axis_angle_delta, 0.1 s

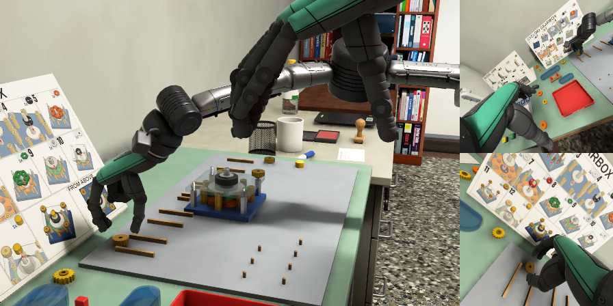R 752 -14 47, -1 0 -100, 100 -4 -1, 38, tips 15 20 124, 23 73 126, 6 74 125, -10 40 66, -22 39 59. L 423 292 307, 0 0 -100, -100 0 0, 96, tips 15 12 123, 21 -106 124, 4 -106 125, -13 -107 122, -28 -104 102. Base. Camera 401 732 408, 21 -94 -28, -98 -22 1

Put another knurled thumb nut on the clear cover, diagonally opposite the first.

right position: 0.0 -0.1 -0.4; rotation: 0.01 0.03 1.00 0.2; thumb: 0.0 0.0 0.0; ring: 0.0 0.0 0.0; little: 0.0 0.0 0.0
left position: 0.0 0.0 0.0
base: 0.0 0.0 0.0
